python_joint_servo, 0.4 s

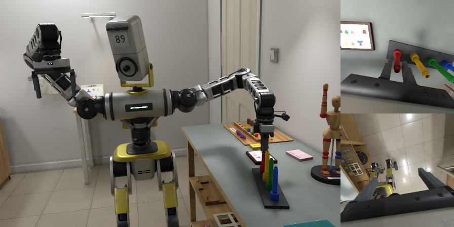R joints 8 139 27 102 -33 105 -151, 282 -289 398, 0 0 -100, 0 -100 0, 110. L joints 34 110 -41 111 -77 80 -97, 296 489 111, -1 0 -100, 97 -25 -1, 26. Torso joints 333. Base. Camera 1336 -9 559, -96 11 -24, 13 99 -5
right.servo_j([0.136, 2.421, 0.468, 1.778, -0.571, 1.827, -2.635])
right.gripper.move(0.110)
left.servo_j([0.591, 1.912, -0.712, 1.935, -1.340, 1.395, -1.688])
left.gripper.move(0.026)
torso.move(0.333)
base.move(0.000, 0.000, 0.000)

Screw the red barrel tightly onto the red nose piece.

left.servo_j([0.519, 1.942, -0.673, 1.934, -1.310, 1.356, -0.800])
